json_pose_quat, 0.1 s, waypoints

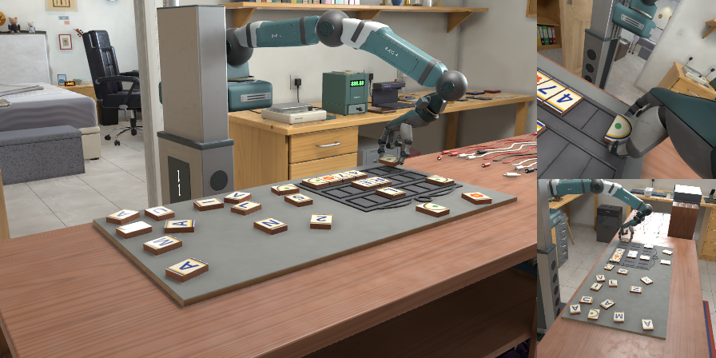R 207 -511 52, -30 2 -95, 5 100 0, 34, tips 16 13 124, 15 80 125, 7 45 63. Base. Camera -915 -1414 384, 59 76 -27, 79 -62 -1
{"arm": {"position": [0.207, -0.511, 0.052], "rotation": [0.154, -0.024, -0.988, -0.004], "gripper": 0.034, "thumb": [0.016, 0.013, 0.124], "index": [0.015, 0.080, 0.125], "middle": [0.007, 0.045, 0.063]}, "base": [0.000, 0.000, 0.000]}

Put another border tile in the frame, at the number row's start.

{"arm": {"position": [0.206, -0.510, 0.050], "rotation": [0.153, -0.027, -0.988, -0.004], "gripper": 0.019, "thumb": [0.016, 0.021, 0.123], "index": [0.016, 0.071, 0.124]}, "base": [0.001, 0.000, 0.000]}
